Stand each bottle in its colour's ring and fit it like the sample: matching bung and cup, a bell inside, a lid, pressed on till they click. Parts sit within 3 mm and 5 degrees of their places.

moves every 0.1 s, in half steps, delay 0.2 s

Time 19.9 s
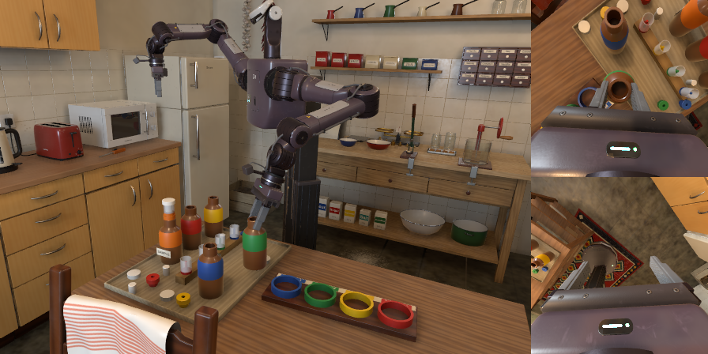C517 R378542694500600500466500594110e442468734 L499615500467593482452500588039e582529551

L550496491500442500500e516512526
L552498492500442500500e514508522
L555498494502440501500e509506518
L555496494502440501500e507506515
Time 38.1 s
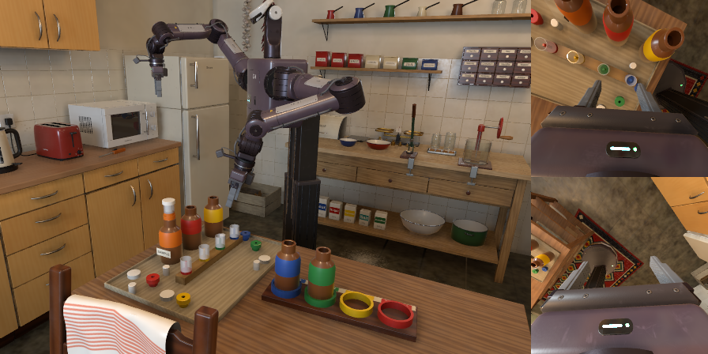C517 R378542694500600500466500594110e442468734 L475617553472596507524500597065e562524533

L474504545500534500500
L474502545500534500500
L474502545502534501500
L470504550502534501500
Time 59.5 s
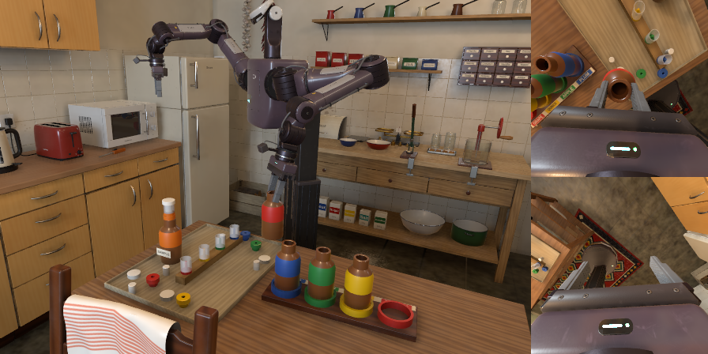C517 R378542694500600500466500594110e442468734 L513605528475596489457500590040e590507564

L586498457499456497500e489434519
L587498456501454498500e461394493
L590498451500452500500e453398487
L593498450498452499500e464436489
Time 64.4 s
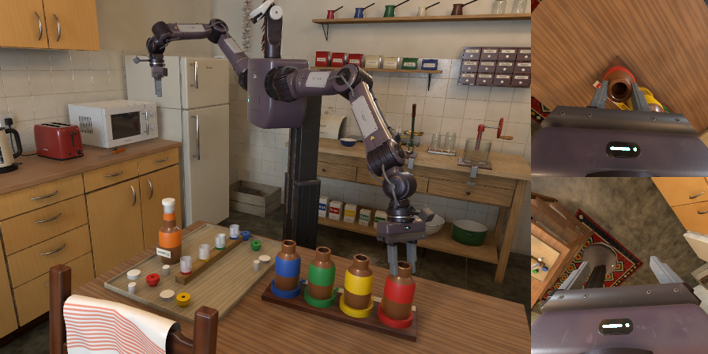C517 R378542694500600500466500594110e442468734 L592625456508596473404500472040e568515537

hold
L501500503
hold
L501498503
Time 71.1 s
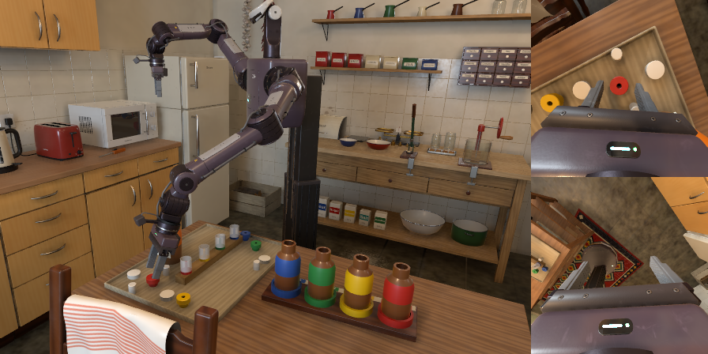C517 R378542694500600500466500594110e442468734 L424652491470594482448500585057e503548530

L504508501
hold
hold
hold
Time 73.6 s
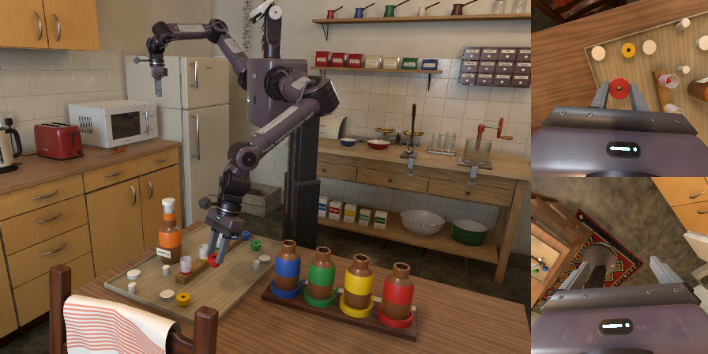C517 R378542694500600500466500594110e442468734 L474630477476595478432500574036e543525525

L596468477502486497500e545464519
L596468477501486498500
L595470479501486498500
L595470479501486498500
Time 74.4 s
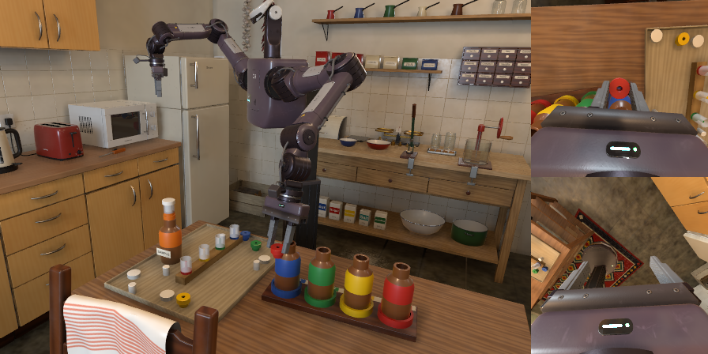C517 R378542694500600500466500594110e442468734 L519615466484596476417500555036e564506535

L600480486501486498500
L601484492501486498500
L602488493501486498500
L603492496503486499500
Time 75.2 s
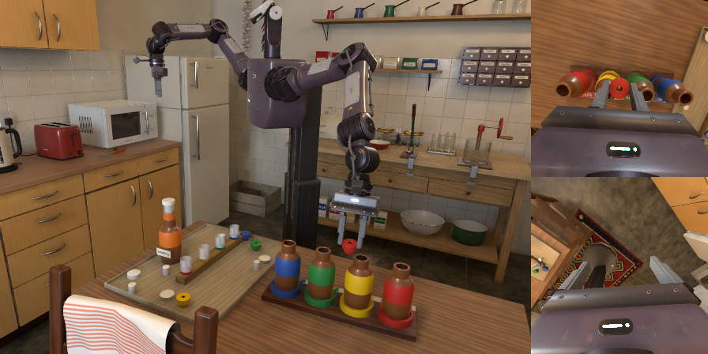C517 R378542694500600500466500594110e442468734 L562610462490597476407500536036e571500543

L593506506501492498500
L582506508500494500500
L569504506
L553504505
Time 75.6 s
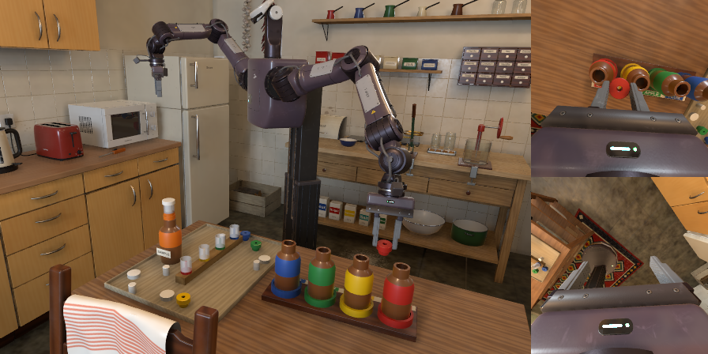C517 R378542694500600500466500594110e442468734 L585610464493597477404500529036e574503545

L534504504501498498500
L521502505
L510500502
hold
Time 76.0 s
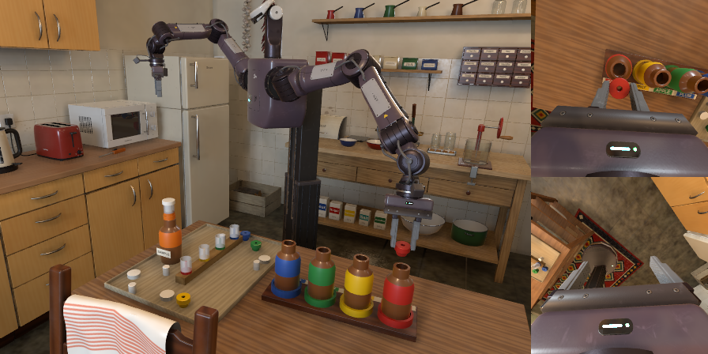C517 R378542694500600500466500594110e442468734 L593611464493597477404500528036e575505545

hold
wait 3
L499504497
L495508489
L492512477
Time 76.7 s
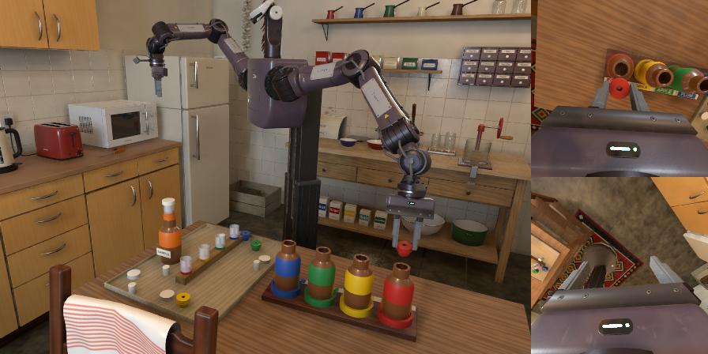C517 R378542694500600500466500594110e442468734 L594611464494597477404500528036e575505544

L489516470
L492514477
L494510484
L500506493497500501500
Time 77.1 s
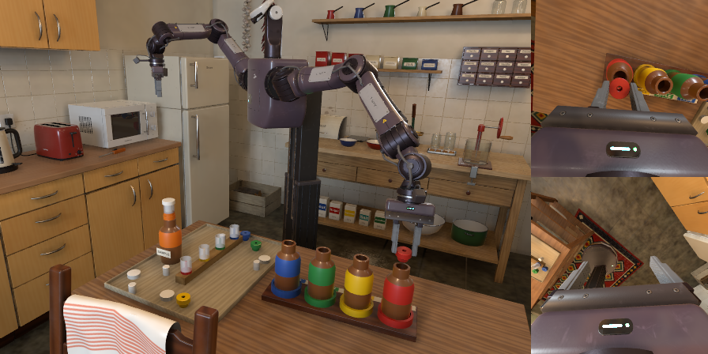C517 R378542694500600500466500594110e442468734 L592614458493597477404500528036e571510540

L499504497
L501504498
hold
L500506500496500502500
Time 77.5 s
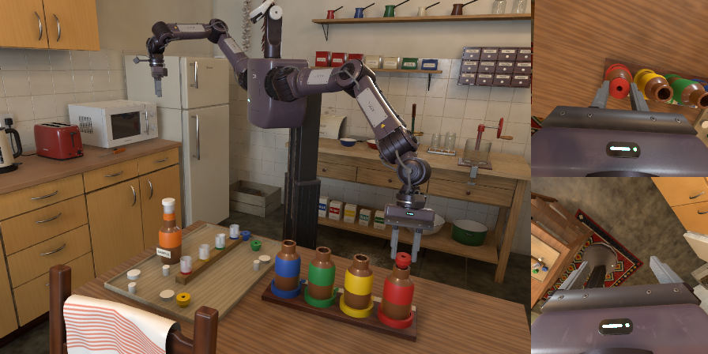C517 R378542694500600500466500594110e442468734 L591615456493597477404500528036e570512539

L501508503491498503500
L502506504488486504500
L504504505486472503500
L504502505489466502500
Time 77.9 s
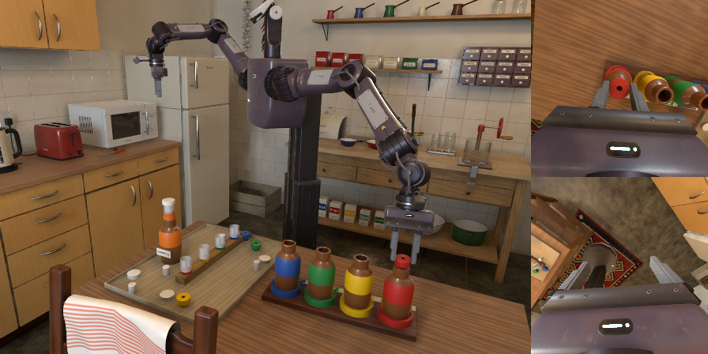C517 R378542694500600500466500594110e442468734 L591616456493596472403500525036e573512541

L502502504493464500500
L501502503497464501500e509502508
L502502501500464500500
L503502502500464500500
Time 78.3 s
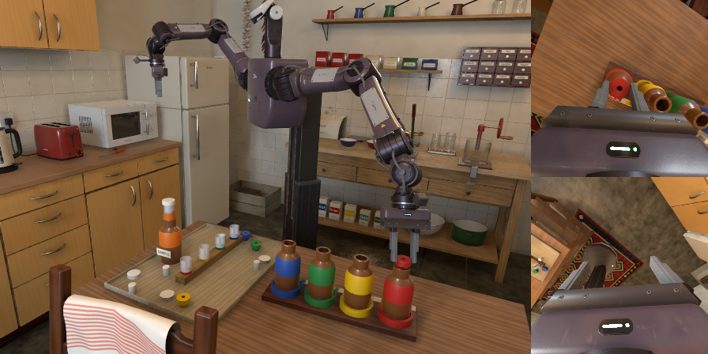C517 R378542694500600500466500594110e442468734 L592617457499593464400500503036e576511545

L503502502500464500500
L503500502500462500500
L502500504500462500500
L501502503500464500500
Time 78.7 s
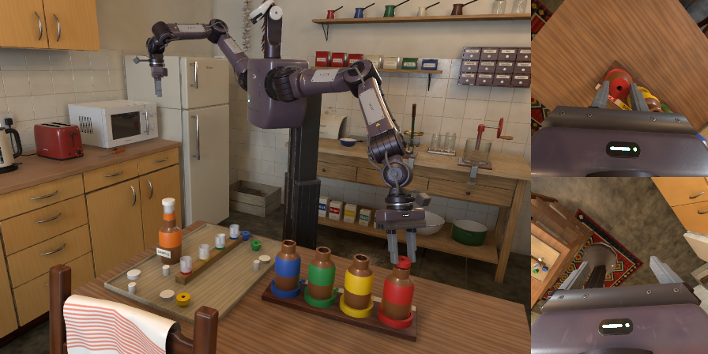C517 R378542694500600500466500594110e442468734 L592617457510593466404500471037e576513544

L501502503500464500500
L502502504500462500500
L501502503500462500500
L501502503500464500500
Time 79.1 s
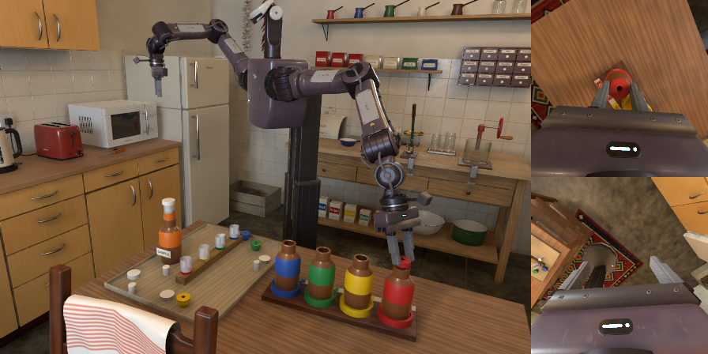C517 R378542694500600500466500594110e442468734 L592617457518593469414500449037e575514543

L501502503500466500500e484520484
L502502501500478500500
hold
hold
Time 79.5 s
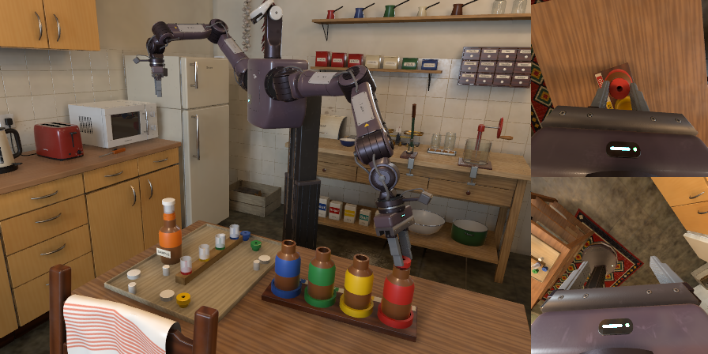C517 R378542694500600500466500594110e442468734 L592617457527593476433500426037e571517539

hold
L503512502
L502522501
L502530501
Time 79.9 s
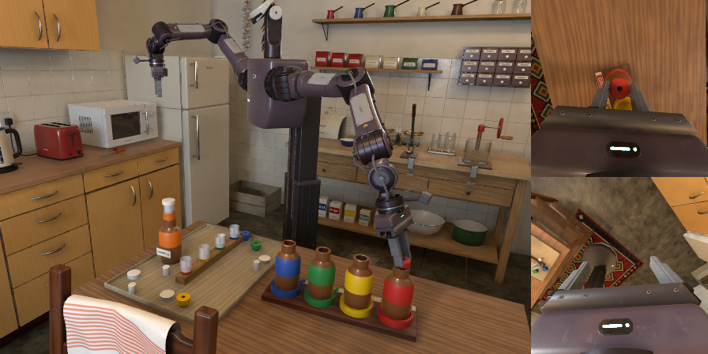C517 R378542694500600500466500594110e442468734 L592617457527593476434500425037e571518539

L502536501
L502538501
L502540501
L502542501
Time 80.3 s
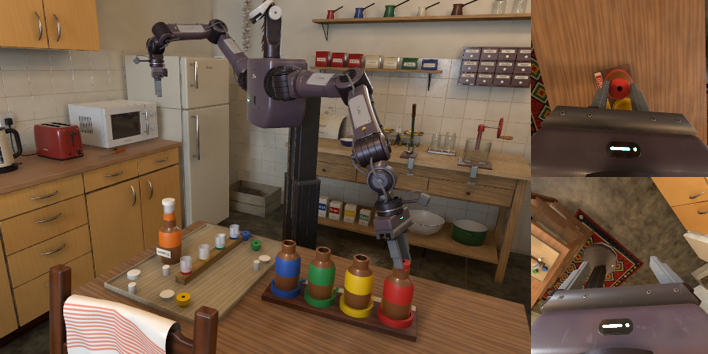C517 R377542695500600500466500594110e442468734 L592619457528593475434499424037e570519538

hold
hold
L502522501
L502508501505502503518
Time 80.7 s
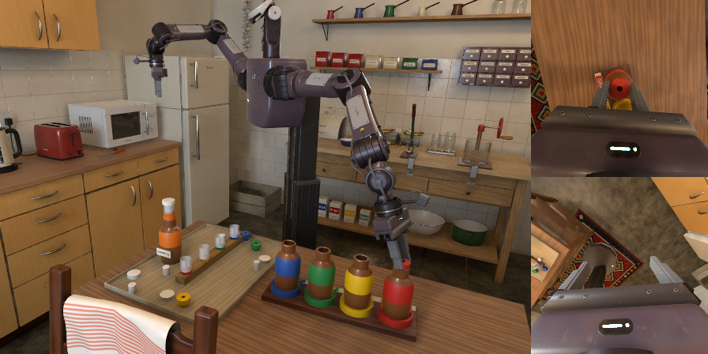C517 R377542695501600500466501594110e442468734 L592619457529592474435499424037e569519537

L502504501
hold
hold
hold
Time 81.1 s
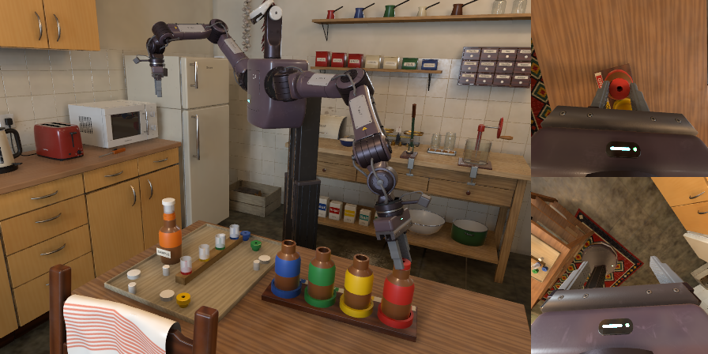C517 R378542694500600500466500594110e442468734 L592619457528593476435500424036e571518539

L502502501
L502498501
L501490503
L499480504
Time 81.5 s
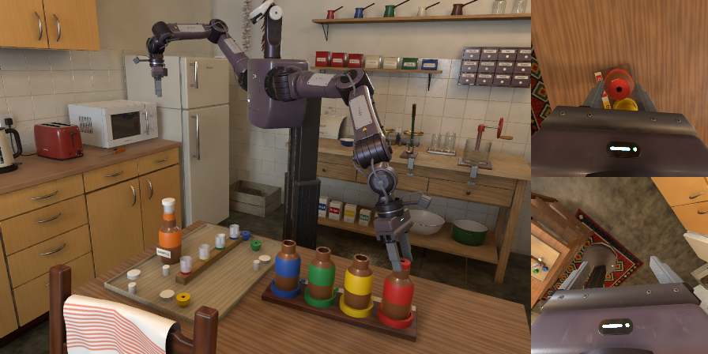C517 R378542694500600500466500594110e442468734 L592619457527593476434500425055e570518538

L489470505
L477466506500502500500
L452478506502506501500
L431494508500512500500
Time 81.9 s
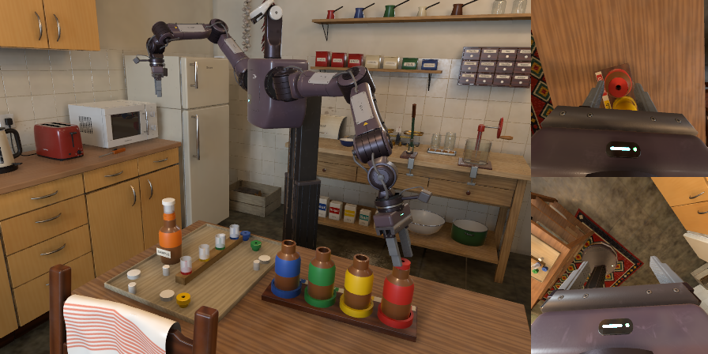C517 R378542694500600500466500594110e442468734 L590614457527593476434500425055e572515540

L415506509500520500500
L411510509500528500500e500498500
L411512509499532502500e502502501
L417512508499534502500e496502495
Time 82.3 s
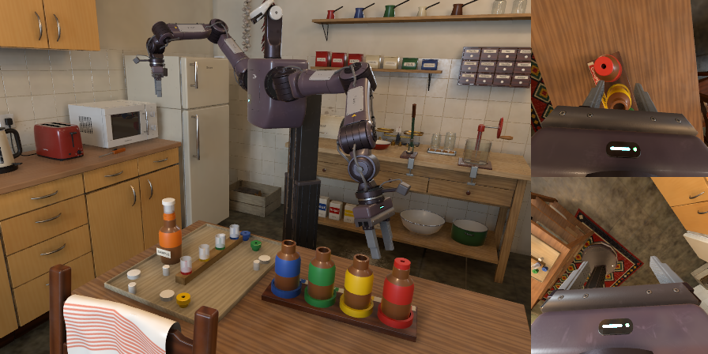C517 R378542694500600500466500594110e442468734 L577612458525593474427501431055e572513541

L419514507500534500500e492498494
L418516509500534500500e488502489
L418518509502534501500e489504492
L418518509501534503500
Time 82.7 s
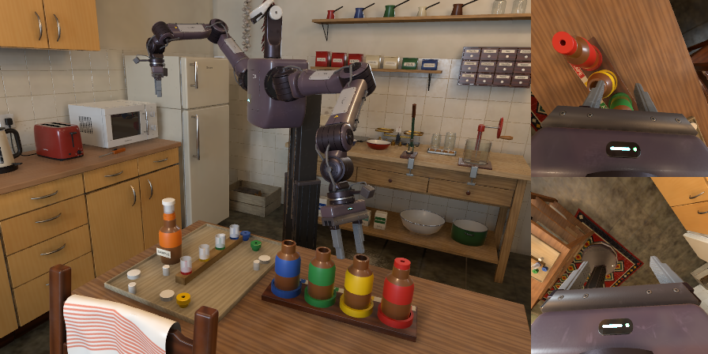C517 R378542694500600500466500594110e442468734 L555615459517593468411500455055e571514539

L419520507499534502500
L421522508500534500500
L422524511500536500500
L420524510500536500500
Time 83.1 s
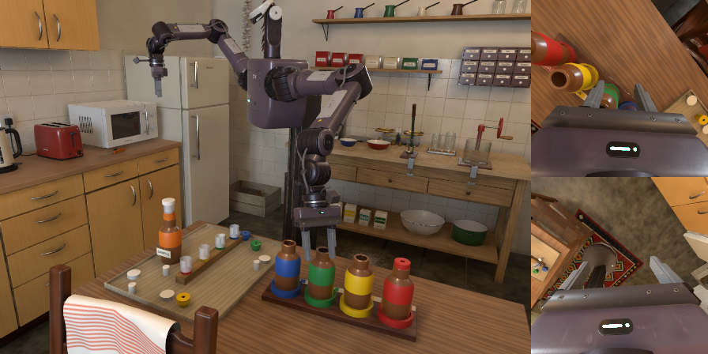C517 R378542694500600500466500594110e442468734 L539619460508593465403500477055e568514537

L421524508500534500500
L421524508499534502500
L422524511499534502500
L422524511500534500500
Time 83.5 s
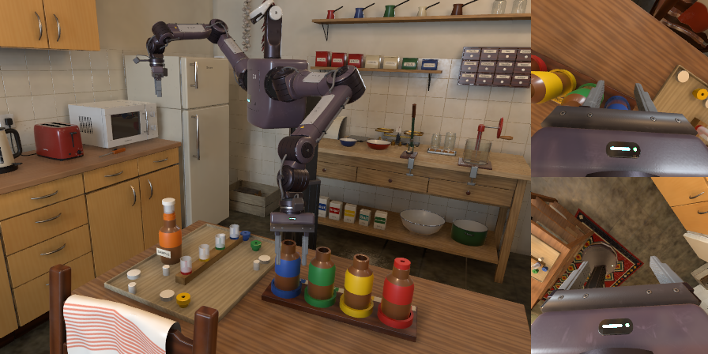C517 R378542694500600500466500594110e442468734 L520624462499594465400500504055e562516532

L420524510500534500500
L422526511499534502500
L422526511499534502500
L423524510500534500500
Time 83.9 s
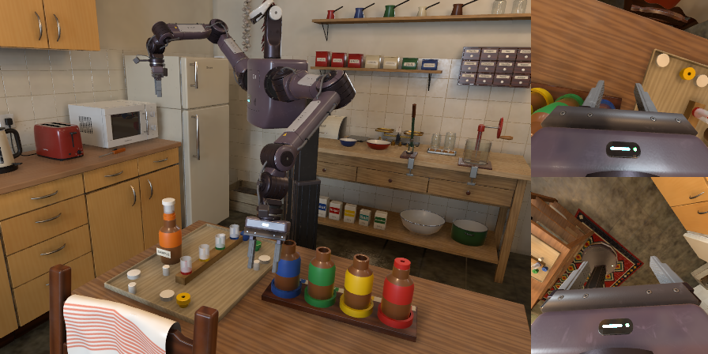C517 R378542694500600500466500594110e442468734 L502630464490594466405500530055e553520528

L420522510500534500500
L422524511499534502500
L420526513499534502500
L419524512500532500500e435522492
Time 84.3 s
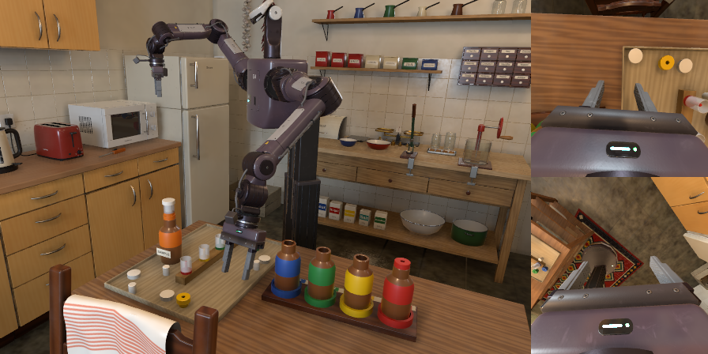C517 R378542694500600500466500594110e442468734 L484635465481594470416500555055e543525525

L419524512500528500500
L423522510499522502500
L437520510500512500500
L451514507500506500500
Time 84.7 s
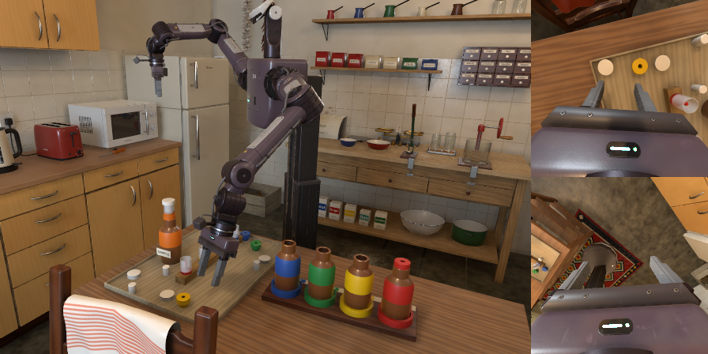C517 R378542694500600500466500594110e442468734 L466641467474593476432500573055e530531523

L469510506
L485504504
L493502503
hold
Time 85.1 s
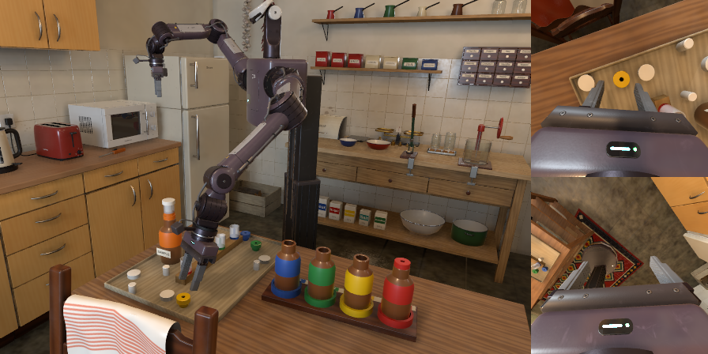C517 R378542694500600500466500594110e442468734 L454645468472594478437500578055e519535524

L501500503
hold
hold
hold
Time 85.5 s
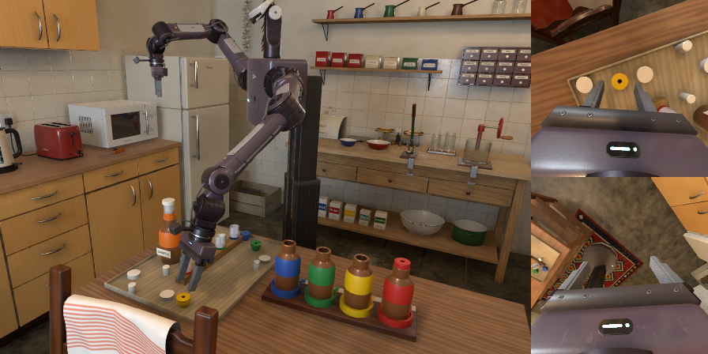C517 R378542694500600500466500594110e442468734 L453645469472594478437499578055e519536524

L498510499
L494520498
L491534499
L491540499
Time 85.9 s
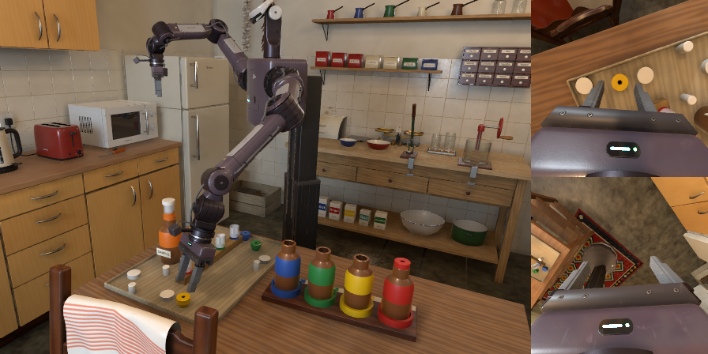C517 R378542694500600500466500594110e442468734 L453647468472593478437500578055e518536524

L496536499
L499524502497500501475
L501514503
L503508502500500500500
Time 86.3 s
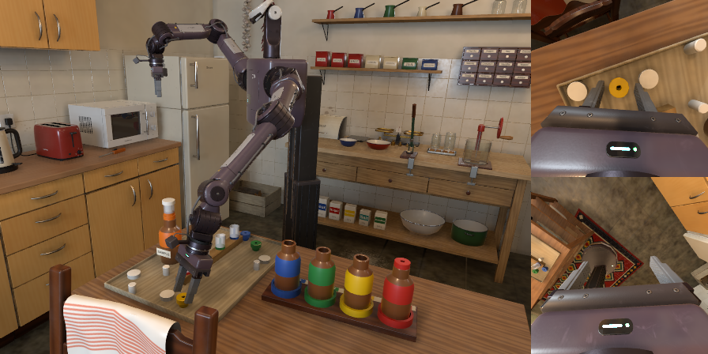C517 R377542694500600500466500594110e442468734 L451655467472594478437500578055e512542526

hold
hold
hold
hold
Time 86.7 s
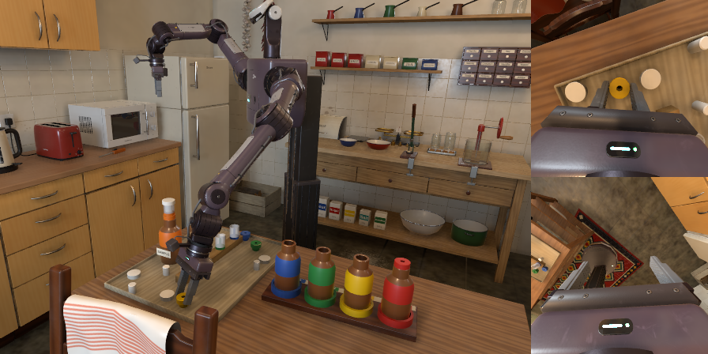C517 R378542694500600500466500594110e442468734 L451656467472593478437500578037e511544527

L501500503500500500492
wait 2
L502490501500500500490
L503476502
L515458503
L529444503
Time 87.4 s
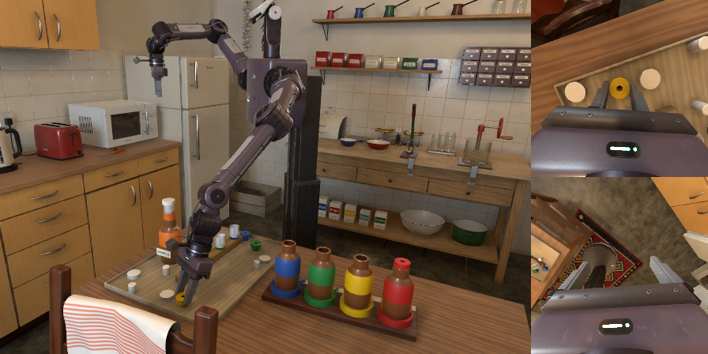C517 R378542694500600500466500594110e442468734 L451655467472593478437500578036e511543527

L557444506500498500500
L580450507500494500500
L593454506501490498500
L596456506504488498500
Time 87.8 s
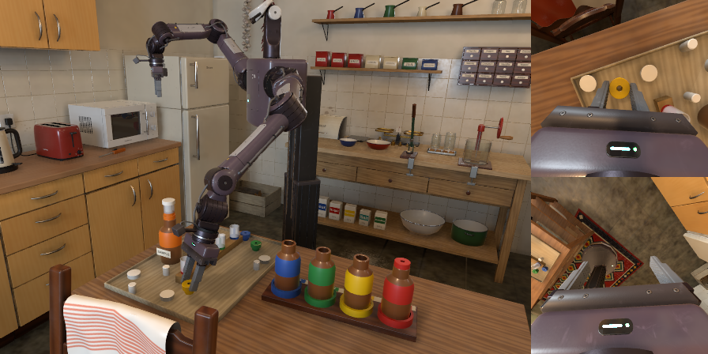C517 R378542694500600500466500594110e442468734 L460643468473593477436500577036e528532523

L596456506504488498500
L596456506502486497500
L598456507502486497500
L598456507504486498500e574474527
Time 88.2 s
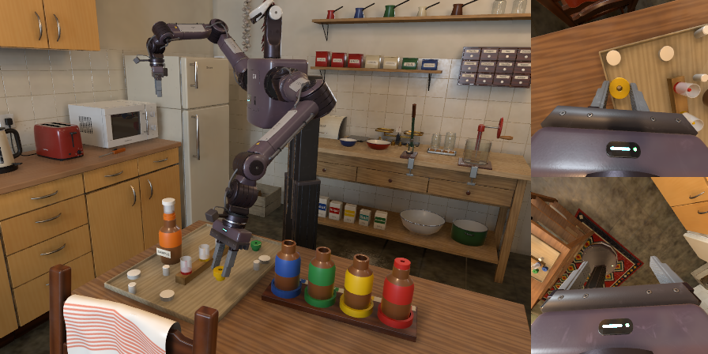C517 R378542694500600500466500594110e442468734 L479634469476594476430500571036e543525525

L598456507504486498500e572478533
L598456507504486498500
L598458507502486497500
L599462508502486497500
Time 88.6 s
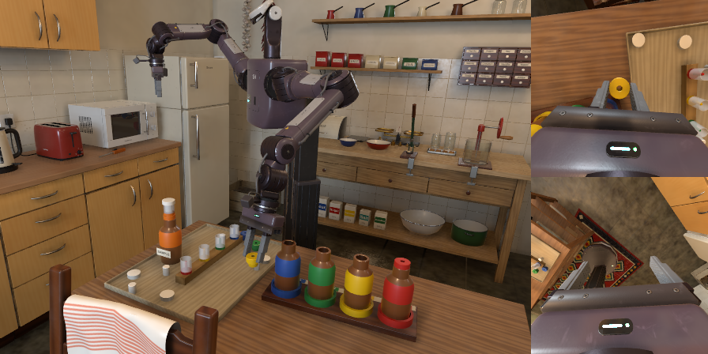C517 R378542694500600500466500594110e442468734 L500624470480595476423500563036e560518531

L602464508504486498500
L601468505503486499500e545484541
L605476507503486499500e540488540
L605484507504486498500e534484538
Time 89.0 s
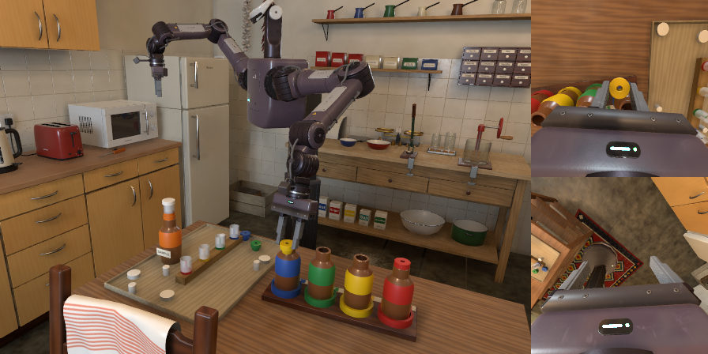C517 R378542694500600500466500594110e442468734 L523615471485596476416500554036e572512541

L608490507502486497500
L605494507502486497500
L599498508503488499500
L590504507501490498500e515496520
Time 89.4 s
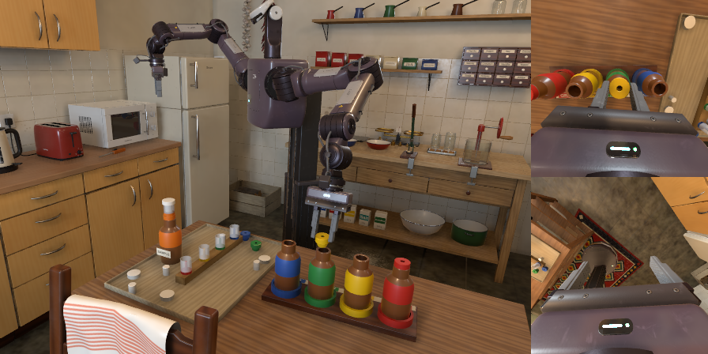C517 R378542694500600500466500594110e442468734 L546610472488597477411500545036e580509549

L573506504e513502516
L555506504500498500500
L538504505
L522502503
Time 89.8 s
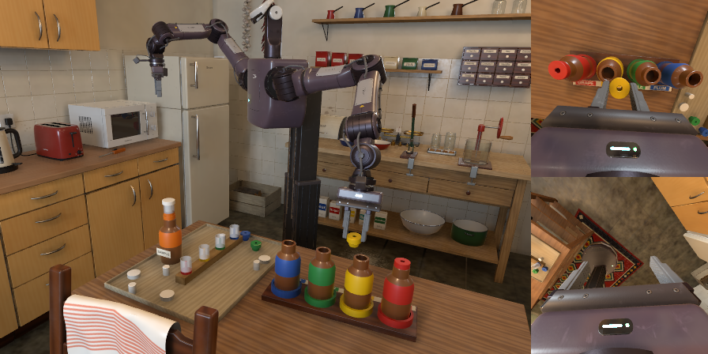C517 R378542694500600500466500594110e442468734 L567611473491597477408500538036e584508555

L510502502
hold
hold
hold
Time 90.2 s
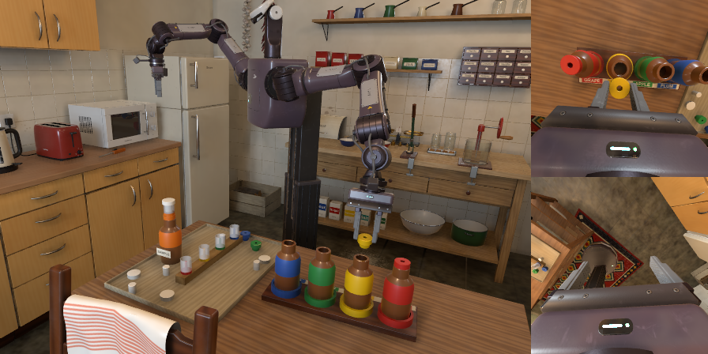C517 R378542694500600500466500594110e442468734 L571611474491597478407500538036e584508555

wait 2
L499502497
L495506489
L490512479
L488516472
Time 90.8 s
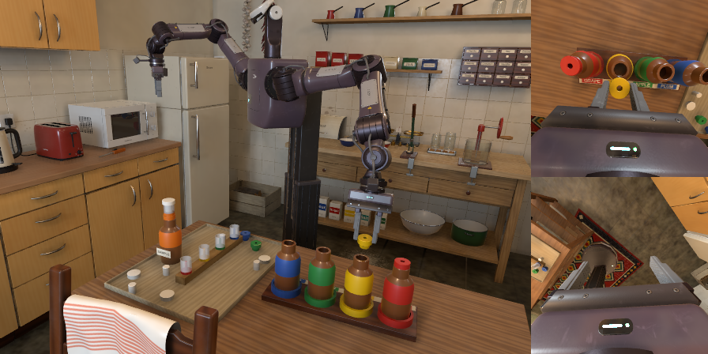C517 R378542694500600500466500594110e442468734 L571611473491597478407500538036e584508555

L490512476
L494508484
L499506494
L500506500
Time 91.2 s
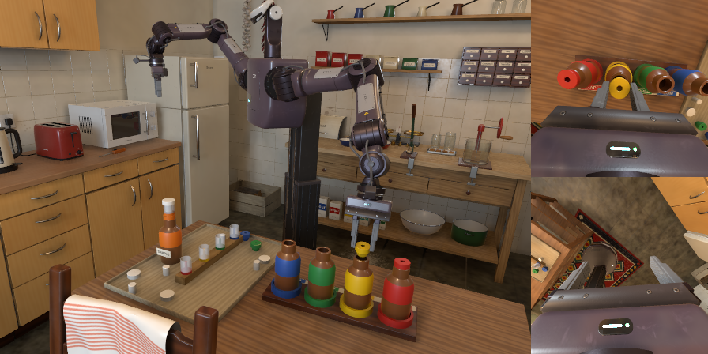C517 R378542694500600500466500594110e442468734 L569614467491597478407500538036e581510549

L501504498
L499504497
L500506500496500502500
L501508503491498503500
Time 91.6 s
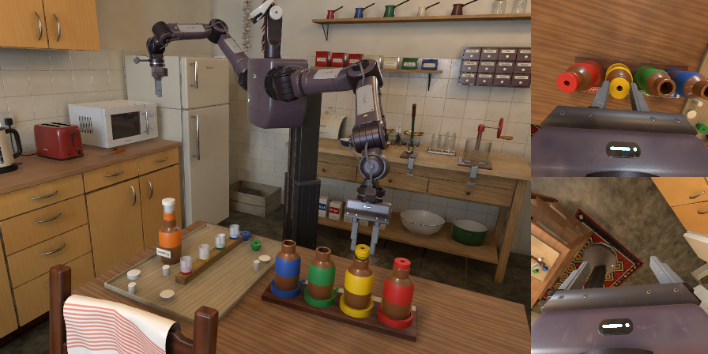C517 R378542694500600500466500594110e442468734 L568615466491597478407500538036e579511547

L502506504488484504500
L504506505487472505500
L504506505489466505500
L503506502494462501500e515518517
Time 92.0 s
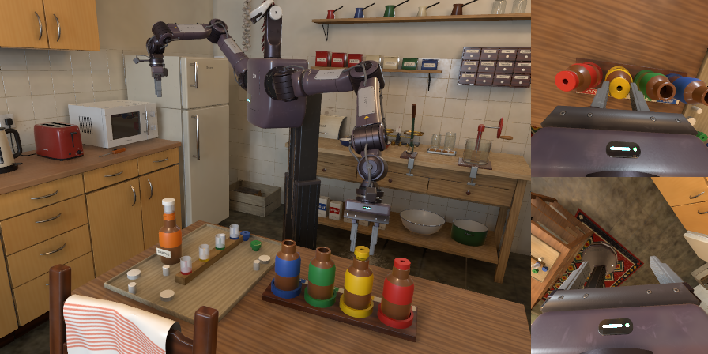C517 R378542694500600500466500594110e442468734 L568616466491594468404500528036e583513552

L501506503497462501500
L501506503500462500500
L502506501500462500500
L502506501500462500500
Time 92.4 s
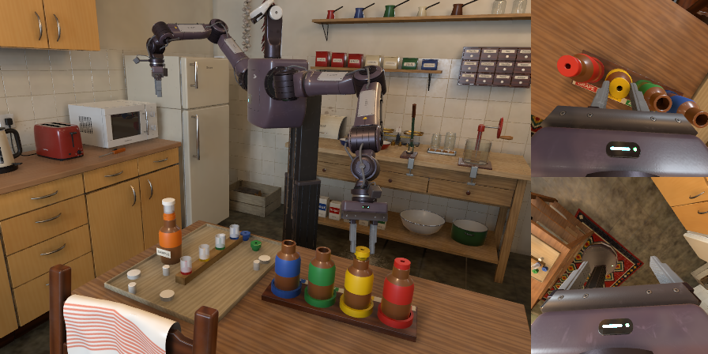C517 R378542694500600500466500594110e442468734 L569616466499593464400500503036e585516555

L503506502502462501500
L503506502502462501500
L503506502500462500500
L503506502500462500500
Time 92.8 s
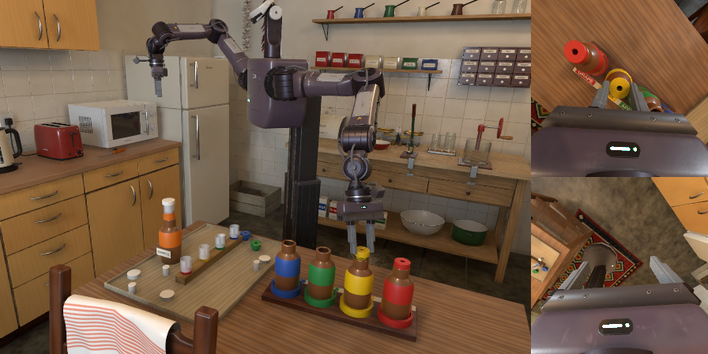C517 R378542694500600500466500594110e442468734 L569616466509593465403500475036e584517553

L503506502500462500500e490516483
L501506503500462500500
L502506501500462500500
L502506501502464501500
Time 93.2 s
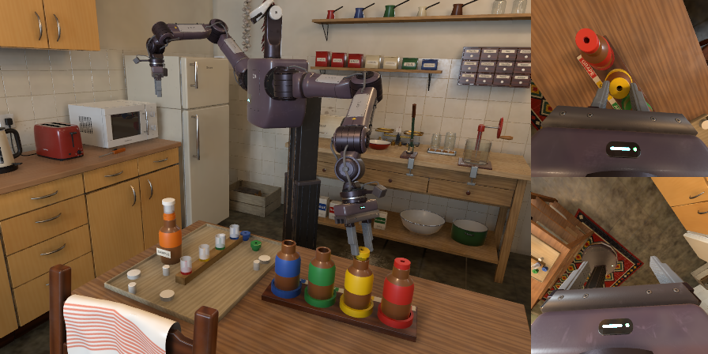C517 R378542694500600500466500594110e442468734 L569617466518593469414500449036e582520550

L503506502502478501500
L503506502500492500500
hold
L503506502
